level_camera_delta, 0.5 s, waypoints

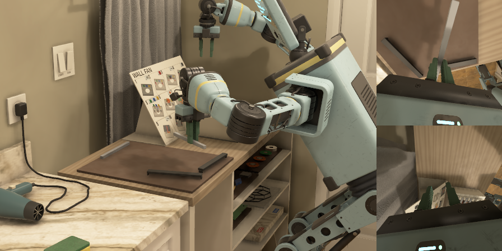R 79 440 2588, -1 100 1, 99 1 -10, 32. L 16 608 1895, 0 100 0, 83 0 55, 11. Base. Camera 706, 0 28 96, 100 0 0

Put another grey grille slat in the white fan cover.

R500500500 L578475680501559499489 B500500500
